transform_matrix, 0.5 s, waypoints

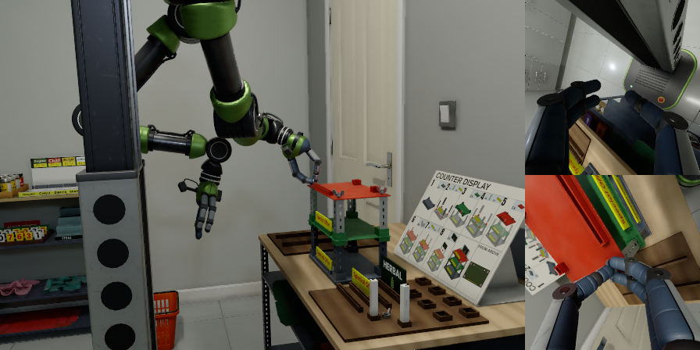R 433 276 258, 41 -19 -89, -77 46 -45, 0, tips 0 -6 143, 12 5 144, -12 7 145. L 75 130 163, -21 -64 -74, -25 76 -60, 32, tips 0 25 145, 12 -24 147, -12 -24 146. Base. Camera 23 -1069 474, 18 97 -14, 98 -19 -3
right matrix: -0.494 -0.767 0.409 0.433 -0.869 0.456 -0.195 0.276 -0.037 -0.451 -0.892 0.258; gripper: 0.000; thumb: 0.000 -0.006 0.143; index: 0.012 0.005 0.144; middle: -0.012 0.007 0.145
left matrix: -0.946 -0.245 -0.211 0.075 -0.055 0.764 -0.643 0.130 0.318 -0.597 -0.736 0.163; gripper: 0.032; thumb: 0.000 0.025 0.145; index: 0.012 -0.024 0.147; middle: -0.012 -0.024 0.146
base: 0.000 0.000 0.000

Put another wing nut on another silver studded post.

right matrix: -0.494 -0.768 0.406 0.433 -0.869 0.455 -0.195 0.276 -0.035 -0.450 -0.893 0.257; gripper: 0.018; thumb: 0.000 -0.018 0.145; index: 0.012 0.017 0.147; middle: -0.012 0.016 0.147
left matrix: -0.946 -0.245 -0.211 0.075 -0.054 0.764 -0.644 0.130 0.319 -0.597 -0.736 0.163; index: 0.012 -0.023 0.146
